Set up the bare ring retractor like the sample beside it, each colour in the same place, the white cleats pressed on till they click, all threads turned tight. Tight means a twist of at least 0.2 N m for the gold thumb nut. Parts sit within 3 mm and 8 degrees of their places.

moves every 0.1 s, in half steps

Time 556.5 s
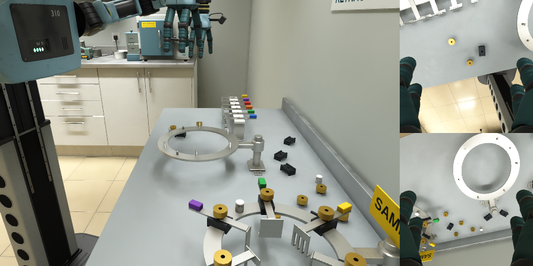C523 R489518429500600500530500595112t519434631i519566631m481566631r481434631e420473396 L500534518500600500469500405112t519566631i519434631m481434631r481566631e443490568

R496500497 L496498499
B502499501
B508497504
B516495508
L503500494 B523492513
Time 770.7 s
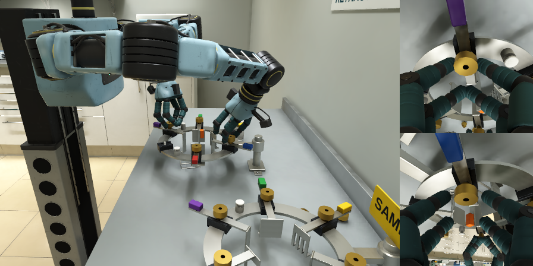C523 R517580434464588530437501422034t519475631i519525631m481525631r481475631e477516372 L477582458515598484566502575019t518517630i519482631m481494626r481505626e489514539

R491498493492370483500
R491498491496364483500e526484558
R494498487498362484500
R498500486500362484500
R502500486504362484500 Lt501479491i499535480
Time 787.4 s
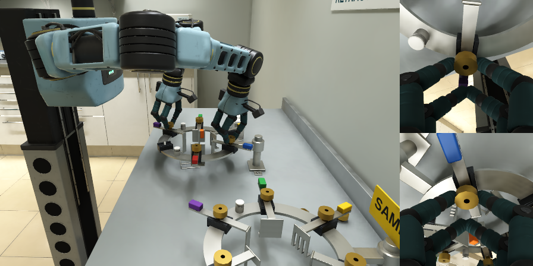C523 R518582435485597519422500437018t519484630i519518631m481504626r481494626e476513370 L470582463479597513444500417018t519516630i519482630m481496626r481505626e490518532

R509498509500624500500t499528485i501457470m500473479r500527480 L514498514500648498500
R511498508500624500500 L517498510500648498500
R511498506500622500500 L517498506500648498500
R512498504500622498500 L518498502500648498500
R510498501500624498500e492470499 L518498499500648500500
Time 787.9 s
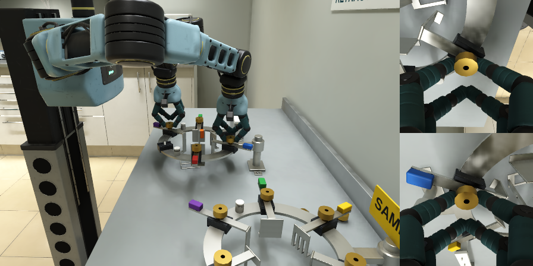C523 R522582436506597523403500526018t518483630i519517631m481504626r481494626e472509366 L474582465503597524401500514018t518517630i519482630m481496626r481505626e490516525

R510498497500624498500e495466505 L517498494500648500500
R509498495500624498500e500466514 L514498490500648500500
R507498493500624498500e505470521 L512498486498648500500e498480518
R505498491500624500500t501522490i501466480m500478486r500522486e510472528 L508498483498648500500t500475487i501537477m500524482r500475482
R503498490500624500500t500508497i500487495m500492496r500508496e515474534 L504498482498648498500t500491497i500514495m500509495r500491495
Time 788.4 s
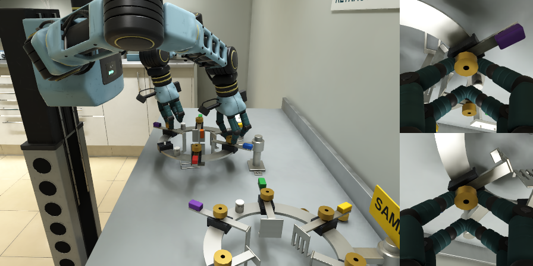C523 R524582433522597509464500593018t518483630i519517631m481504626r481494626e472502368 L478582462522597507469500595019t518517630i519482630m481496626r481505626e490512528

R501498490500618498500t500499500i500501500m500501500r500499500 L501498482500638498500t500501500i500499500m500499500r500501500
R501498492498582498500t500498500i500504500m500503500r500497500 L498498488500598498500t500503500i500497500m500497500r500503500
R501498496498542498500t500496500i500506500m500504500r500495500 Lt500504500i500495500m500496500r500504500
Rt500494500i500508500m500513502r500489502 Lt500506500i500493500m500488503r500512503
Rt501493500i500505500m500515503r500487503 Lt501506501m500486504r500514504
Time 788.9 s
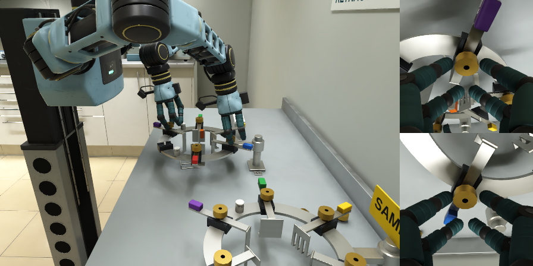C523 R525582432524597498509500600032t518476631i519524631m481513628r481486628e474499373 L478582460524597495523500597032t518524630i519476631m481488628r481513628e489511533

Rt501497500m500514503r500488503 L498500500500500500500t501502501i500498501m500487504r500513504
Rm500509502r500492502 Lm500491502
R497498504500492500500t500502501m500505502r500495502 L498498502500492500500t500499500i500501500m500494501r500505501
R497496508500458500500 L499496508500450500500
R494492511500418500500t500501500r500498501 L498494514500404500500
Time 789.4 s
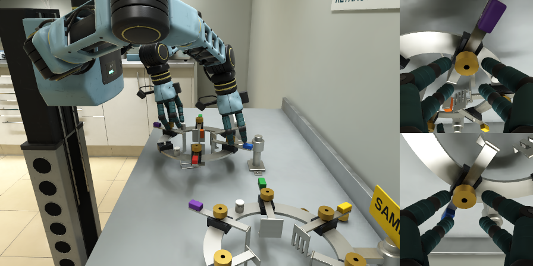C523 R525582433524597501495500600034t519475631i519525631m481524631r481476631e474499372 L478582461524597498507500600033t519525631i519475631m481476631r481524631e489511532

R492492513500390500500 L496494518500370500500
R492496513500380500500 L492496517500358500500
R490498513500378500500e493524479 L488498516500354500500
R490500513500376500500e496528483 L486500514500352500500
R486498512500376500500e501524492 L484500512500352498500
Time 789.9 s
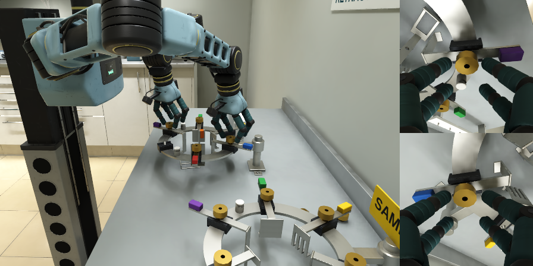C523 R523581435514597519419500558034t519475631i519525631m481525631r481475631e471504367 L476581464512597520415500553033t519525631i519475631m481475631r481524631e490513526

R485498508500374500500 L481500509500354500500
R483498506500374500500 L481498505500354500500
R481498503502376498500 L480498501500354500500
R482500501502376500500 L480500495500354500500e501508524
R482500498500376500500 L483500494500354500500e498504526
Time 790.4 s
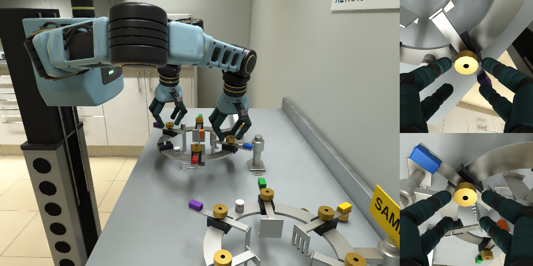C523 R519581436492597523405500468034t519475631i519525631m481525631r481475631e473510367 L471581464487597520415500448033t519525631i519475631m481475631r481524631e490517527

R484500496500376500500 L485500490500352500500
R485500492500376500500 L488498488500352500500
R487498490500376500500 L492498485500354500500
R489498488500374500500e520504533 L496498483500354500500
R494498487500376500500e519500535 L498500484500354500500
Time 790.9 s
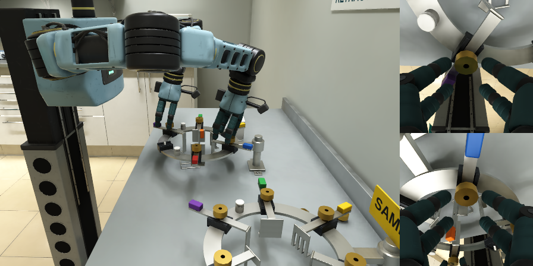C523 R516581433477597507470500405034t519475631i519525631m481525631r481475631e478513373 L470581461477597498509500400033t519525631i519475631m481475631r481525631e489517536

R496498487500376500500e518500533 L502500484500352500500
R498498486500376500500e514498528 L506500487500352502500
R502498486500376500500 L510498487498354502500
R504500486500376500500 L514498490498354500500
R508500487500376500500 L515498494500354500500
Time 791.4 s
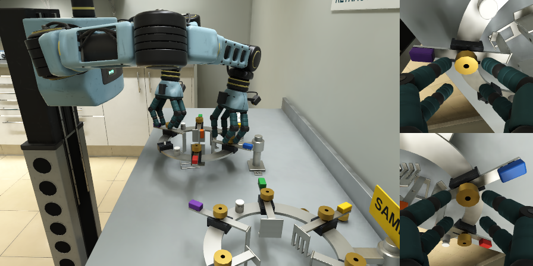C523 R517581430481597486560500420034t519475631i519525631m481525631r481475631e480513379 L472581457492597478593500464033t519525631i519475631m481475631r481525631e488513543

R510500489500376500500 L514498498500352500500e498472498
R511498491500376500500t500505500i500495500m500495500r500505500 L516500500500352500500t500495500i500505500m500505500r500495500e501474480
R511500493500376500500t500510500i500490500 L516502504498352500500m500510500e504480474
R511504495500384500500t500504500m500495500r500505500 L513504508498360500500t500495500e505490464
R508504499500418500500t500505500i500496500m500495500r500505500 L507502507498402500500t500495500i500505500m500504500r500495500e504496472
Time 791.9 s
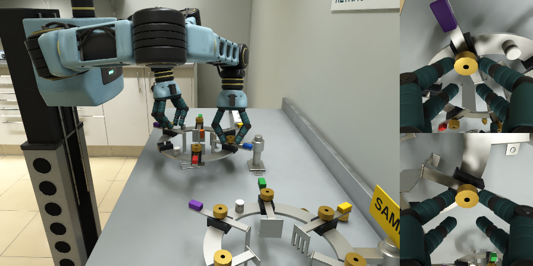C523 R520581428499597476600500498023t519481631i519520631m481520631r481480631e480512378 L476582458516597482575500566024t519520631i519479631m481483631r481520631e488508539

R504502501500458500500t500499500i500502500m500495500r500505500 L504502503t500495500i500499500m500502500r500496500e502498484
R500500502t500506498i500489496m500491497r500509497 L500500502500484500500t500499500i500501500m500499500r500498500
Rt500519491i500468484m500472485r500528485 Lt500486494i500520492m500519492r500481492
Rt500531482i500455469m500460470r500540470 Lt500474486i500539477m500536477r500465478
R496498501500506500500t500534479i500453463m500463469r500537469 L496500499500508500500t500467479i500547465m500543466r500458467
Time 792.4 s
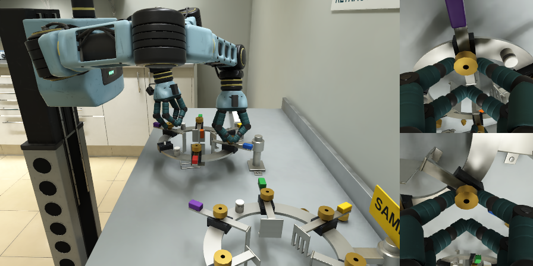C523 R521582428502597476600500509018t519483630i519518631m481505626r481495625e480512378 L477582458518597484566500575018t519516630i519482630m481496626r481506626e488508537

R492498501500542500500i500453463m500467473r500532473 L490500497500550500500t500469482i500544468m500531475r500469476
R488498502500582500500i500452462r500532473e506500513 L487500494500596500500i500544469
R483498506500610500500 L481498493500632500500t500470483m500530477r500470477
R483498508500620500500 L478498495500644500500i500543470r500471478
R484498510500624500500 L478498501500648500500t500471484m500529478
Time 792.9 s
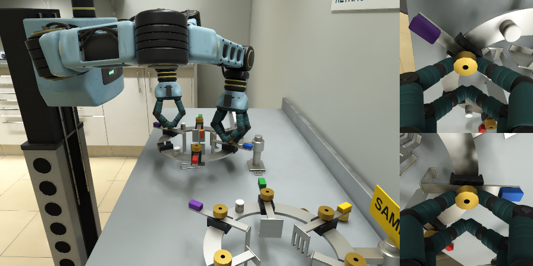C523 R518582429487597480584500446018t519484630i519518631m481504626r481495625e481512379 L474582457502597476600500506018t519516630i519482630m481496626r481506626e487510542

R484498512500624500500 L477500505500648500500i500543471r500471479
R488498514500624500500 L479500509500650500500t500472485i500542472m500528479
R490498515500624500500 L482500514500650500500r500472480
R492498517500624500500e492502483 L486498516500648500500
R494498517500624500500e489498478 L487500518500648502500t500473486i500541473m500527480r500473481
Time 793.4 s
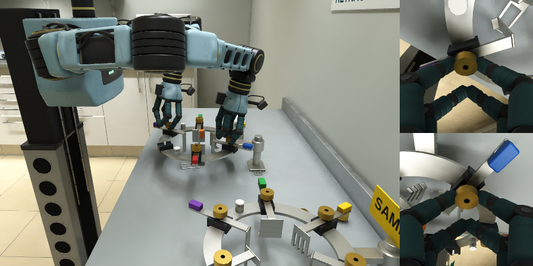C523 R516582432476597499505500400018t519484630i519518631m481504626r481495625e480514377 L470582459480597489549500413018t519516630i519482630m481496626r481506627e488515541

R498498518500624500500e487496476 L493500521500648502500i500541474
R500498516500624500500e484498471 L497500522500650500500t500474486i500540474m500526481
R504498517500624500500e482494471 L501500520500650500500
R506498515500624500500e480490471 L505500521500648500500
R506498513502624500500 L510500518500648500500
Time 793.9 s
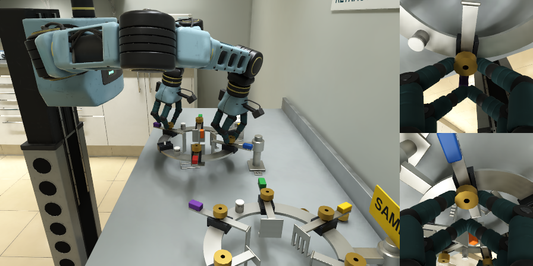C523 R518582435485597518422500437017t519484630i519517631m481504626r481495625e476512371 L470582463480597514443500418018t519516630i519482630m481496626r481506627e490517532

R509498511502624500500 L514500514500648500500
R509498507502624500500 L517500510500648500500e500488468
R511498506500622500500 L517500506500648500500
R512498504500622500500 L518500502500650500500
R510498499500624500500 L518500499500650500500t500473486i500541473m500527480
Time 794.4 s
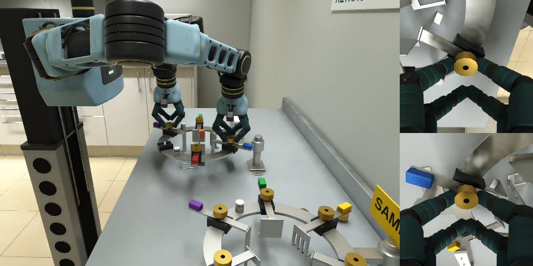C523 R522582436506597523403500525017t519484630i519517631m481504626r481495625e472509366 L474582465503597524401500515018t519516630i519482630m481496626r481506627e490515525

R510498497500624498500e495468505 L517500494500650500500
R509498495500624498500 L516500490500648498500
R507498493500624498500 L512500486500648498500
R505498491500624500500t499526487i500461475m500474481r500526482 L508500483500648500500t500479490i500533482m500521486r500479486
R501498490500624500500t500509497i500485494m500490495r500510495 L504500482500648500500t500493497i500512496m500508496r500492496
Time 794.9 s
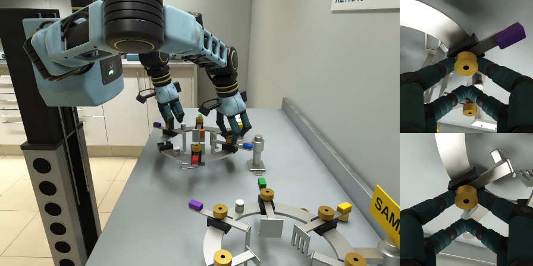C523 R524582433522597509463499593018t519483630i519517631m481505626r481495626e472503368 L478582462523597507470500595018t519517630i519482630m481496626r481506627e490512528

R501498490500618500500t500499500i500501500m500501500r500499500e517476537 L501500482500640500500t500501500i500499500m500499500r500501500
R499498494498582498500t501497500i500503500m500503500r500497500 L498500488500600498500t500503500i500496500m500497500r500503500
R498498498498542498500t500496500i500505500m500505500r500496500 Lt500504500i500495500m500495500r500504500
Rt500494500i500507500m500512502r500489502 Lt500507500i500492500m500486502r500511502
Rt500494500i500505500m500514503r500487503 L498498500m500485503r500513503
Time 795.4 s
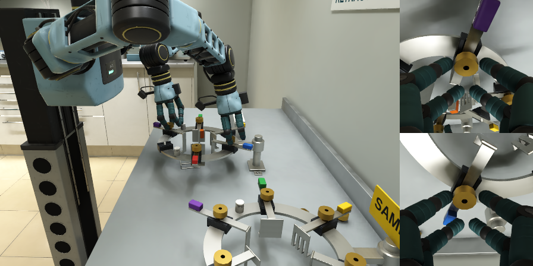C523 R524582432524597498508500600031t519476630i519523631m481513627r481487627e474499373 L478582460524597494524500597032t519524630i519476631m481487628r481514628e489511533

Rt500496501m500513504r500487504 L498498500500500500500t500503500i500498500m500487503r500512503
R498498500500500500500t500500501m500509503r500491503 Lm500491502r500508502
R498498502500494500500 L498498502500492500500t500499501m500495502
R497496506500458500500m500503501r500497501 L497496508500450500500m500497501r500503501
R496494512500418500500 L498494514500404500500
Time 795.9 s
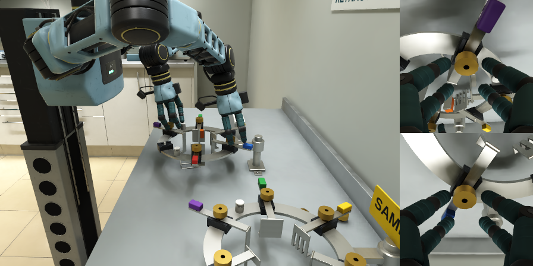C523 R524582433524597501495500600034t519475631i519525631m481524631r481476631e474500372 L478582461524597498509500600034t519525631i519475631m481476631r481524631e489511532

R494494513500390500500 L496494518500370500500m500499500
R492496513500380500500r500499500 L494496517500356500500
R490498513500376500500 L488498516500352500500e502508472
R490498513500376500500e496524485 L486500514500352500500
R486500510500376498500e501526492 L482500512500354498500
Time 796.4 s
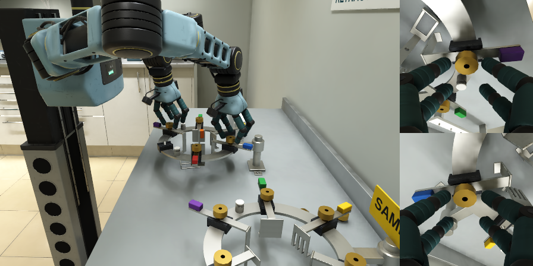C523 R523581435513597520418500558034t519475631i519525631m481525631r481475631e471505366 L476581464513597520416500554034t519525631i519475631m481475631r481525631e490513525

R485498508500376498500e506526499 L481500509500354498500
R483500506500376500500e510526503 L479500503500354498500
R481498503500374500500 L480498501500352500500
R484498502500374500500 L482498498500352500500
R482498498500376500500 L483500494500352500500
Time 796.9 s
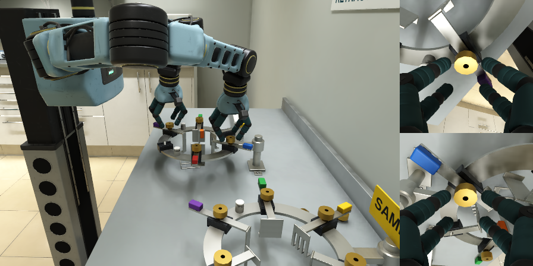C523 R519581436492597522405500467034t519475631i519525631m481525631r481475631e473510367 L472581465487597521414500448034t519525631i519475631m481475631r481525631e490516527

R484500496500376500500 L485500490500354500500
R485500492500376500500 L488500486500354500500
R487498490500376500500e522508533 L492498485500352500500e495496548
R489498488502376500500e521502535 L494498483500352500500e493490548
R492498487500376500500 L500498484500352500500e491484547
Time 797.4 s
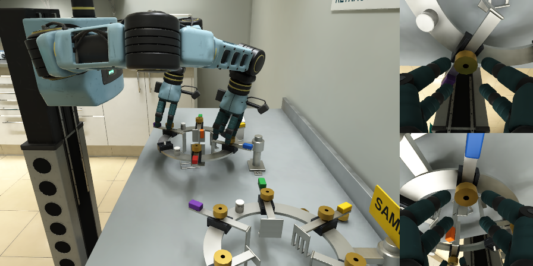C523 R516581433477597507470500405034t519475631i519525631m481525631r481475631e478513373 L470581460476597498509500400034t519525631i519475631m481475631r481525631e489516536

R496498487500376500500 L504500484500354500500
R500498486500376500500 L506500487500354500500
R502500486500376500500 L510498487498352500500
R504500486500376500500 L511498491498352500500
R506500487500376500500 L515498494498352502500
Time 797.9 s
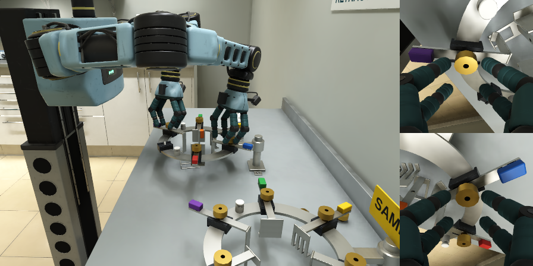C523 R517581430481597486560500420034t519475631i519525631m481525631r481475631e480513378 L472581457492597477593499464034t519525631i519475631m481475631r481525631e487512543

R510498489500376500500 L514500498500352502500
R511498491500376500500t500506500i500495500m500495500r500506500e501488506 L516500500500352502500t500494500i500505500m500505500r500495500
R513502496500376500500i500490500r500510500 L516502504500352500500i500510500m500510500
R510504497500384500500t500506500i500494501m500495500r500505500 L513504508500360500500t500494500m500505500r500495500e505486462
R508504499500418500500t500506500i500499500m500495500r500505500 L507504507500402500500t500494500i500504500m500505500r500495500
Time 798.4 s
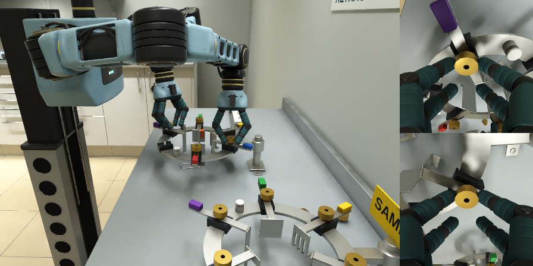C523 R520582428499597476600500498023t519481631i519520632m481520631r481482631e480511379 L476582458516597482575500566022t519519632i519481631m481482631r481520631e488508539

Ri500502500m500495500r500503500 Lt500499500i500498500m500503500r500495500
R500500500500486500500t500513495i500478491m500481492r500519492 L500500502500484500500t500493497i500510497m500509497r500491497
Rt500524487i500460477m500465479r500535478 Lt500479490i500530485m500527486r500473486
Rt500529482i500455470m500463473r500538472 Lt500468482i500544470m500540471r500461472
R496498501500508498500t499524487i500462478m500477485r500523485 L496500499500508500500t500467479i500547464m500536470r500464471
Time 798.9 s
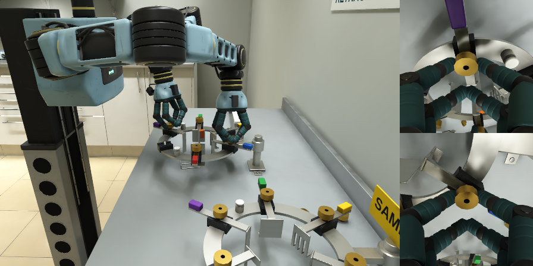C523 R521582428502597476600500510018t519484630i519518631m481505626r481496626e480511378 L477582458518597484566500575018t519517630i519482631m481496626r481505626e488507537

R492498501500546498500t499523488i500464479m500479486r500521486 L492498497500548500500t500467479i500547463m500532473
R488498502500588500500t499525487i500462476m500477484r500523484 L487498494500592500500
R483498504500620500500t500526486i500461475m500476483r500524483 L483498494500626500500i500547462m500532473e495508534
R483498508500632500500i500460475m500475483r500525483 L480498495500638500500
R482498510500634500500r500525482 L480498499498642500500
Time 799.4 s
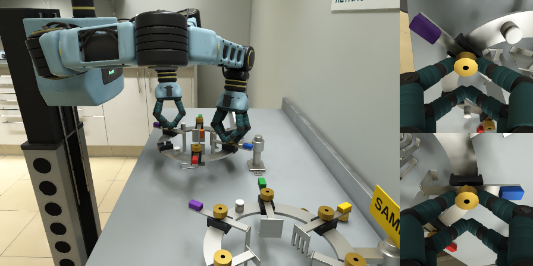C523 R518582429486597481581500441018t518484630i519518631m481506626r481496626e481513379 L474582457502597477600500509018t519516630i519482631m481496626r481505626e487509542

R484498512500634500500i500460474 L479498503498642500500
R488498514500634502500e495506489 L481498507498642500500
R490498517500634500500e492498485 L482498510500642498500
R494498517500634500500 L484498514500642498500
R498498518500634500500 L488498516500642498500
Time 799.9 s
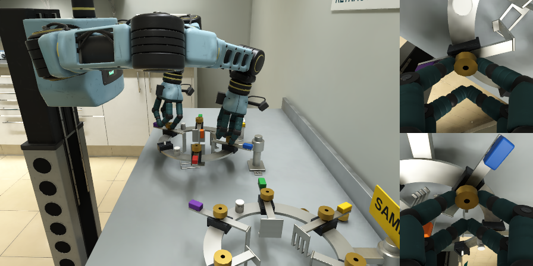C523 R516582432476597501493500400018t519484630i519518631m481506626r481496626e479513376 L470582459480597487555500417018t519516630i519482631m481496626r481505626e488514541

R499498518500634500500 L491498519500642500500
R502498516500636500500 L495498520500642500500
R506498515502636500500 L499498520498642500500e506502456
R508498513502634500500 L503498519498642500500
R511498510502634500500m500474482e478480473 L508498517498642498500
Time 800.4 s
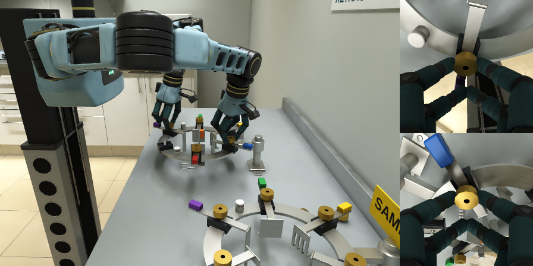C523 R519582435489597521411500454018t519483630i519518631m481506626r481496626e475513369 L470582463478597511453500412017t519516630i519482631m481496626r481505626e490516532

R511498508500634500500 L510498516500642498500
R511498506500634500500 L512498512500642498500
R512498502500634498500t500527486i499460473r500526481 L515498508500642500500
R512498500500634498500 L518498504500642500500t500468481i500548461
R511496495500634498500 L518498501498642500500
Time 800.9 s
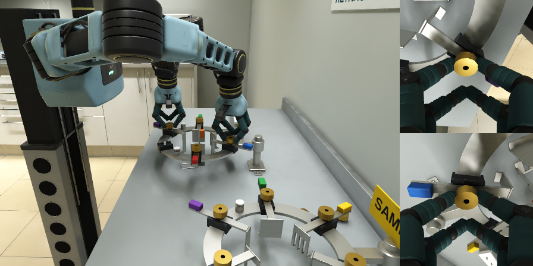C523 R523582435512597520414500552018t518483630i519517630m481506626r481496626e471507366 L473582465499597525400500499017t519516630i519482631m481496626r481505626e490515525

R509496493500634498500 L517498496498644500500
R507498491500634498500t500521490i499468482m500480487r500520487e509466525 L515498492498644500500e497480504
R504498488500636498500t500507497i500488495m500493496r500507496e513466534 L514498488498644500500
R502496488500628498500t500499500i500501500m500501500r500499500 L510498487500634498500
R501496492500590498500t500497500i500503500m500503500r500497500 L506498489500594498500
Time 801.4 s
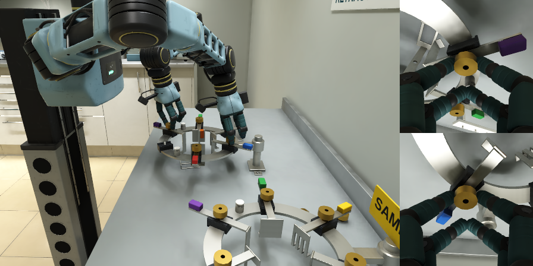C523 R524582432524597501496500600022t518480631i519518631m481507627r481494626e473501371 L477583464521597513449500586017t520516630i519482631m481496626r481505626e490512526

Rt500496500i500505500m500504500r500495500 L501498494500550500500
R498498500500514500500t500494500i500508500m500512502r500487502
Rt500494500i500505500m500513503r500486503 L498498498
Rt500498501m500512504r500487504
Rm500508503r500491503
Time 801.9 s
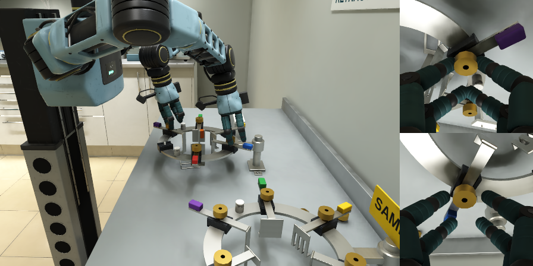C523 R525582432524597498508500600035t518474631i519525631m481521630r481479630e474500372 L478582463522597510460500592017t521516630i519482631m481496626r481505626e490511527

Rm500505502
R498500498
Rm500502500 Lt497468481i501548460
R496500497r500499500 Li501548460
Li501548460
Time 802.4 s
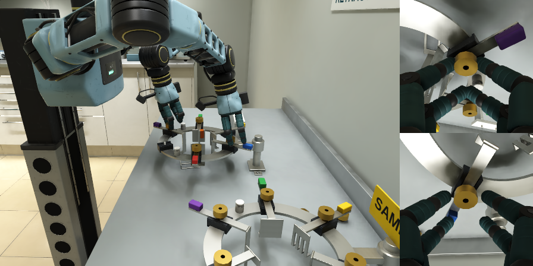C523 R524582432524597498508500600034t518475632i519525631m481525631r481476631e474500372 L478583463522597510460500592017t520516630i519482631m481496626r481505626e490511527

Li502548460
Li502548460
Li502548460
R499498504500474500500 Li502548460
R499494510500428500500 Li502548460
R496494516500384500500 Lt499468482i502548460
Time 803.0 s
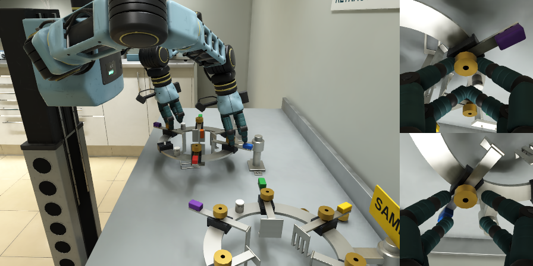C523 R524582433523597504483500599034t518475632i519525631m481525631r481475631e473501371 L478583463522597510460500592017t519516630i519482631m481496626r481505626e490511527

R492494515500362500500e486526468 Li502548460
R490498515500356500500e491526477 Li502548460
R486498512500354500500e496528483 Li502548460
R482500510502354500500e503532492 Li502547460
R481498505502352498500 Li502548459
